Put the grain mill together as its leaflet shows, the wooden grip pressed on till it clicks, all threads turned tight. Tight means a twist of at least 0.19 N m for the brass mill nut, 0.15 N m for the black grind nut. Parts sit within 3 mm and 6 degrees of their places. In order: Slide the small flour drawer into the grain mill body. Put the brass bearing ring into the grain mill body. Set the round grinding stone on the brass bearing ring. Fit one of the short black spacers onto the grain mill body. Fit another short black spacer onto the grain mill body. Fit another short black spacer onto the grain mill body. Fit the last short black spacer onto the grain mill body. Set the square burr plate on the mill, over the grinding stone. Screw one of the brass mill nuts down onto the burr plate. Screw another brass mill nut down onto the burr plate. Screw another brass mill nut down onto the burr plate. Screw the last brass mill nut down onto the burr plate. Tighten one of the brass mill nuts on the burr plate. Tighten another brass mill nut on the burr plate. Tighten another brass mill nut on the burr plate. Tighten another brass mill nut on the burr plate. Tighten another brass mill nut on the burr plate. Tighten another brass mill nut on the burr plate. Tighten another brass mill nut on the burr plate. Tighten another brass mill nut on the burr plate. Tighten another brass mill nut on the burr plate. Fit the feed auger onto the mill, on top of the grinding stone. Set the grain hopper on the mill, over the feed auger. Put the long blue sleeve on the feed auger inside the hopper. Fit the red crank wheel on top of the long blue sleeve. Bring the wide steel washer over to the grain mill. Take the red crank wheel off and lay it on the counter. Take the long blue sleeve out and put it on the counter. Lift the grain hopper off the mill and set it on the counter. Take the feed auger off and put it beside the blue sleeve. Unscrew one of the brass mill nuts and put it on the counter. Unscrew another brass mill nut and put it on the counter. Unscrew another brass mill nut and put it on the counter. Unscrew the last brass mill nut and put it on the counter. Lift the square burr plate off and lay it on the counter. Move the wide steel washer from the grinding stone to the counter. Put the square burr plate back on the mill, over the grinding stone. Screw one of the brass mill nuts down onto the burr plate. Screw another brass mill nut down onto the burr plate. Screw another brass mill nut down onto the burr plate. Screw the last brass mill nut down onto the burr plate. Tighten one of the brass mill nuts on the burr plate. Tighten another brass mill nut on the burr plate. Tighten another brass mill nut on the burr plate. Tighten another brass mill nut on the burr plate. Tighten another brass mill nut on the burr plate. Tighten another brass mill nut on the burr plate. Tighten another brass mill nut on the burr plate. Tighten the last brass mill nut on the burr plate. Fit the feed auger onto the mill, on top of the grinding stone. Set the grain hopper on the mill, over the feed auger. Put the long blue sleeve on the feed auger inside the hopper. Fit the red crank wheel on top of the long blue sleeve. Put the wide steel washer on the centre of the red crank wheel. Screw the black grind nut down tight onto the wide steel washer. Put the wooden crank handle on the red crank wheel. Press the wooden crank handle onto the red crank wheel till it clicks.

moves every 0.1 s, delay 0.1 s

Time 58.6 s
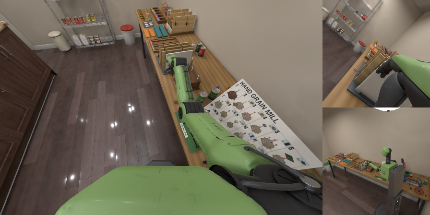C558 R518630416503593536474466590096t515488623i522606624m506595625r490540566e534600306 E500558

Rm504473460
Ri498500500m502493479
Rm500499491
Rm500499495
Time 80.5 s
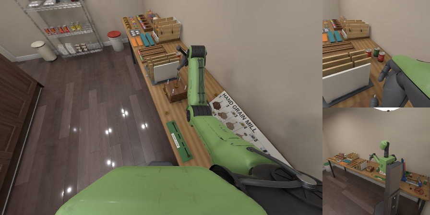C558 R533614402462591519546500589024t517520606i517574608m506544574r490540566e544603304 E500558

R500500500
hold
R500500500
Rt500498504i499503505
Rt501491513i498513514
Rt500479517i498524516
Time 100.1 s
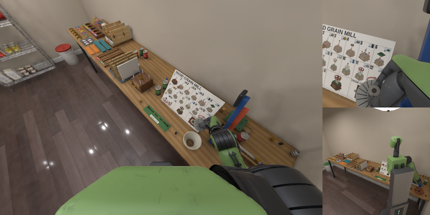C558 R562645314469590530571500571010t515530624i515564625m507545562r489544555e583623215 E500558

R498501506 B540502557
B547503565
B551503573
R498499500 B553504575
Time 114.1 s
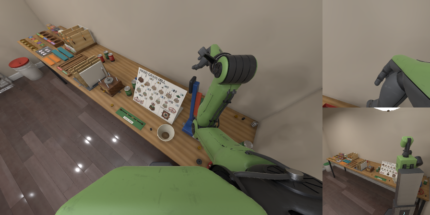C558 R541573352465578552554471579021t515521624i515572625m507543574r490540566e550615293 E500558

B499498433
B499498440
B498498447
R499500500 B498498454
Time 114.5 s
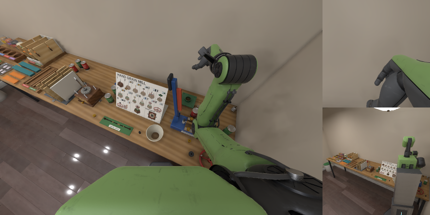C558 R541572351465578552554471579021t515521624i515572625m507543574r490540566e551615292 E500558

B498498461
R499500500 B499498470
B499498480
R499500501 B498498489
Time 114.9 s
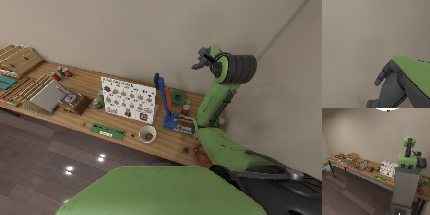C558 R541572352464577552554471579021t515521624i515572625m507543574r490540566e550615294 E500558

R498500501
hold
hold
hold
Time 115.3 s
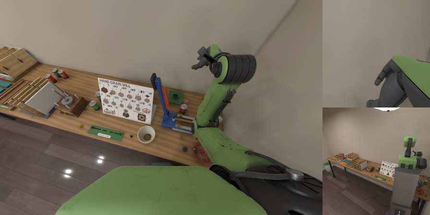C558 R541572352464578552553471579021t515521624i515572625m507543574r490540566e550615293 E500558

hold
hold
hold
R498510511497498498500t500503500i500497500 B500500500
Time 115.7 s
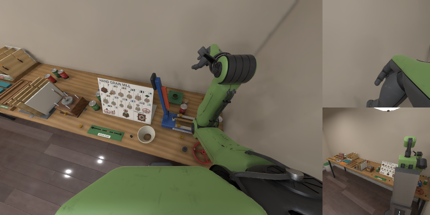C558 R541573352464578552553471579021t515521624i515572625m507543574r490540566e550615293 E500558

R496521524493496496500t500505499i500495499
R493532532491494495500t501519496i502482496m500500498r500500498
R491537534490493495500t500503500i500497500m500500501r499500500
R489541532490493495500t501513497i502487497m500500499r500500498
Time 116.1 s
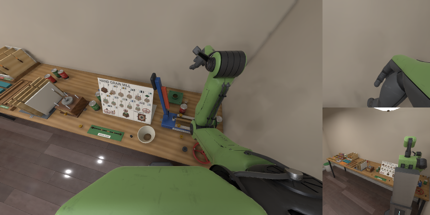C558 R539580360466583544548475584011t515528623i516565624m507543573r490540566e548616292 E500558

R488542528490493495500t500492502i499508502m499501502r500500501
R487544524491492496500
R486546522491492496500
R486547519492492496500
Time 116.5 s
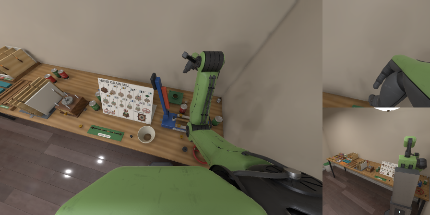C558 R534601372468591525535487593012t515528624i516566625m506544574r490540566e542617290 E500558

R485548516492492496500
R485549512492492496500
R484549509492491496500
R483549505493491497500
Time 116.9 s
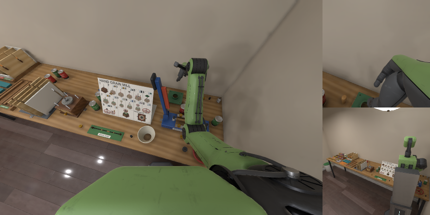C558 R527622378472595510523497597015t515526624i515567625m506544575r490540566e538618288 E500558

R483548503493492497500
R483549501493492498500
R485550499494493498500
R489551498496496499500
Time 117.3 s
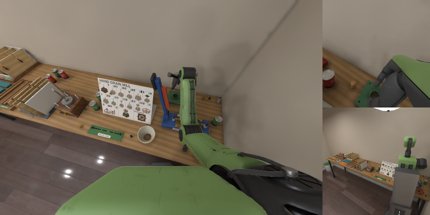C558 R521640378475597498513506599015t515525624i515568625m506544575r490540566e535619287 E500558

R493551498498498499500
R497551499
R499552499500501500500
R501551499500502500500
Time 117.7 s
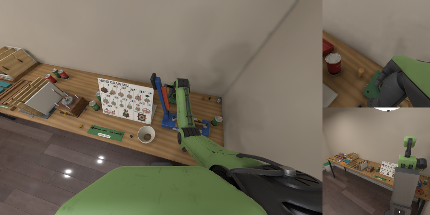C558 R518661377477597492508510599015t515525624i515568625m506544575r490540566e535621284 E500558

R501547500501502500500
R501538500501502500500
R501529500
R501515500
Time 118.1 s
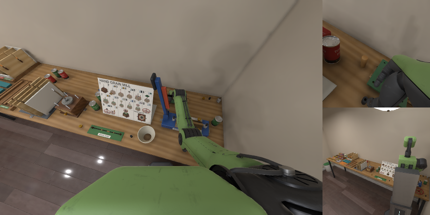C558 R518681377477597493511510599015t515525624i515568625m506544575r490540566e536621284 E500558

hold
R500500500
hold
R500500500
R500502500
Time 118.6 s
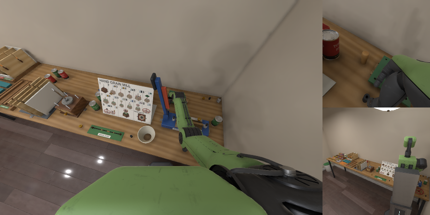C558 R518685377477597494511509599015t515525624i515568625m506544575r490540566e536621285 E500558

R497514500
R494526500
R494529499
R497523500
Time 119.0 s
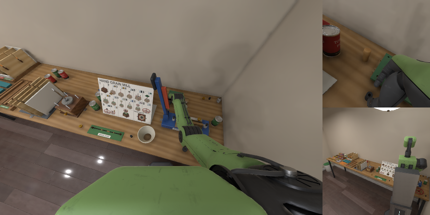C558 R517691377477597493511510599015t515525624i515568625m506544575r490540566e536619287 E500558

R500513500
hold
hold
hold
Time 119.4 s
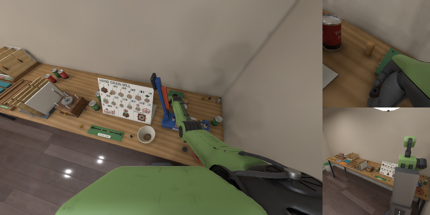C558 R516697377477597494511509599015t515525624i515568625m506544575r490540566e536616290 E500558

Rt500504500i500497500
Rt500505500i500496500
Ri500496500
Rt500504500i500496500
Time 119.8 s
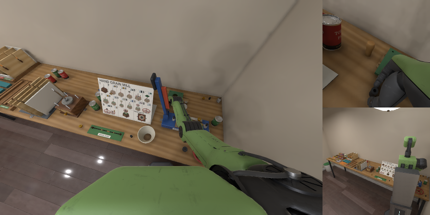C558 R516697377477597494511509599011t515528624i516565625m506544575r490540566e536616290 E500558

Rt500504500i500496500
Ri500495500
Rt499504500i500495500
Rt500502499i500497499
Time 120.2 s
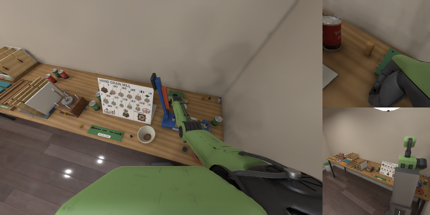C558 R516697377477597494511509599005t516532625i516561626m506544575r490540566e536616291 E500558

Rt500507498i501494498m500500498r500500498
Rt501511496i502490496m500500497r500500497
hold
Rt502512497i502490497m500500497r500500497
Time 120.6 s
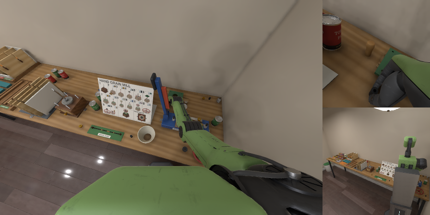C558 R516697377477597494511509599003t515533624i516560625m506544573r490540564e536616290 E500558

Rt502511497i501490497m500500497r500500497
Rt502507498i501493498m500500497
Rt501504499i500495498m500500497r500501497
R500499500m500500497
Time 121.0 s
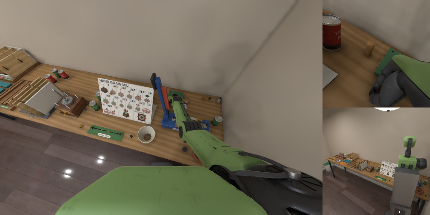C558 R516697377477597494511509599003t515534624i516560625m506544569r490540561e536616290 E500558

R500492500i500496499
R500483500t502505499
R500477500500499500500
R500476499
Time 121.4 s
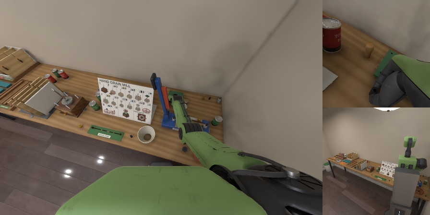C558 R516694377476597494511509599004t515534624i516560625m506545567r490541559e536618288 E500558

R499484499
R499494500
hold
hold
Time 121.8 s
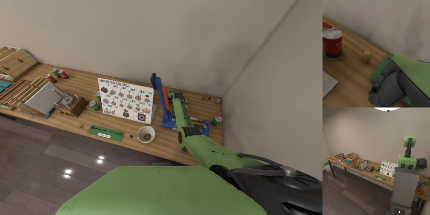C558 R516687377476597493510509599004t516534624i516560626m506544567r490541559e535620285 E500558

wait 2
R499500500
hold
Rt500504499i501494498r500500501
hold
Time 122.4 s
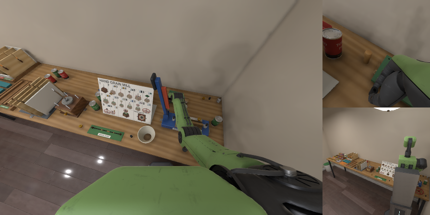C558 R516687377476597493510509599004t516534624i516560626m506544567r490541559e535620285 E500558

hold
R500482500500499500500
R500463501
R499451501500498500500t500506499
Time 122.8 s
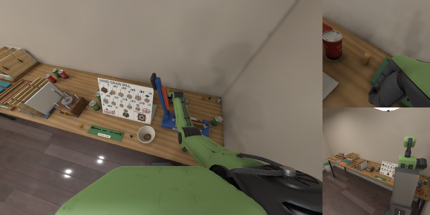C558 R516682377476597493510509599004t516533624i516560625m506544567r490541559e535620285 E500558

R499447500500498500500t501507498i501494498r500501499
R499444500500498500500t501509498i501493498m500500498
R500444500500498500500t501509497i501492498r500501498
R500445501499498500500t501510497i501491497m500500497r500501498
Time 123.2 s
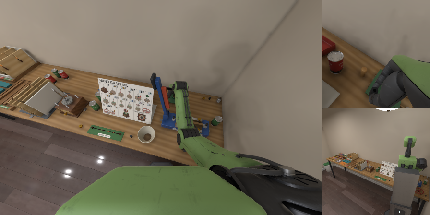C558 R516660377476597493507509599003t515534624i516560625m506545566r490542559e534621284 E500558

R499445501499498500500t502511496i502489496r500501498
R499445500t502510497
R500445499500499500500t501507498i501493498r500500499
R501449494t501508498i500492498
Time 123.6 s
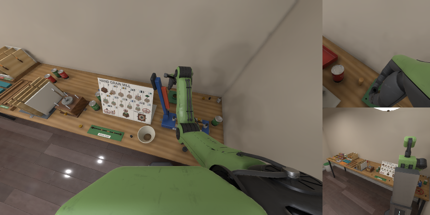C558 R516637377477597492505509599003t515534624i516559625m506545563r490543556e533617289 E500558

R503458486500500501500t502509497i501491497
R507489474501502501500t502510497i502489496
R511518463502504502500m500501499
R512533456501505502500
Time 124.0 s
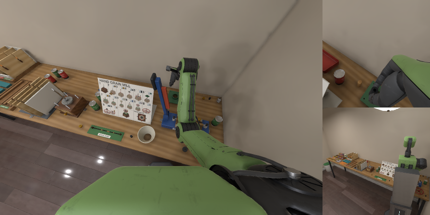C558 R519627367475597495507507599003t516534624i516559625m506545563r490543556e533620285 E500558

R512532454501505501500t501507498i501493498
R512529453502505501500t501504499i500496499m500499501r500500501
R512525451502505500500m500499503r500499502
R512520449502504500500
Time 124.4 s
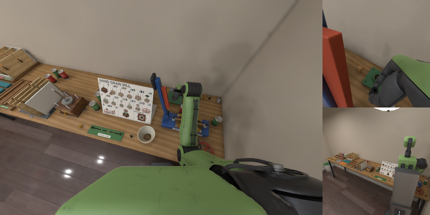C558 R524638350473596499514505599004t516534624i516560625m506545563r490543556e534629268 E500558

R511515448501504500500m500500503r500499502
R511510447501504500500
R511506447502504500500t501506498i501494498
R509502451502503499500t501507498i501493498m500500499
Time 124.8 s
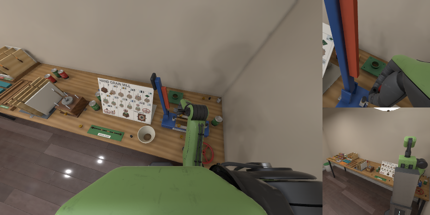C558 R529644329473596503520502598003t516534624i516560625m506544566r490542559e536635244 E500558

R507499458501502499500t501508498i501492498m500500498r500501499
R504498475t501509498i501491497r500501498
Rt501507498i501492497m500501498
Rt501504499i501495499m500500499
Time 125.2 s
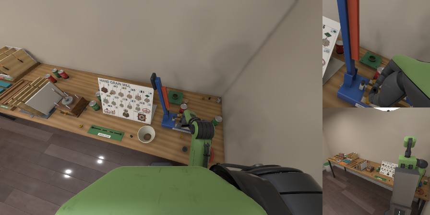C558 R532643315474596506522500597003t516534624i516559625m506545564r490543557e537634225 E500558

R500501501i501496499m500500501r500499501
Rm500499502
Rr500499502
R500500500 B500500504
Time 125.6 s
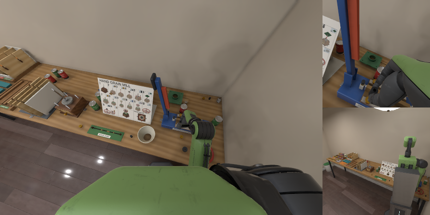C558 R532644314474596506522500597003t516534624i516560625m506544565r490542558e537634224 E500558

B500500512
B500500522
B500500531
B500500539
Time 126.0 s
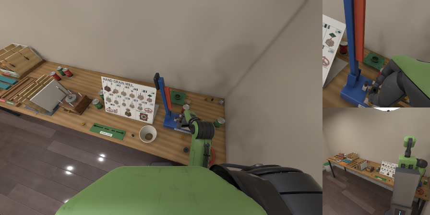C558 R532644314474596505522500597003t516534624i516560625m506544566r490542559e537634224 E500558

B500500547
R499500500 B500500555
B500500561
B500500567
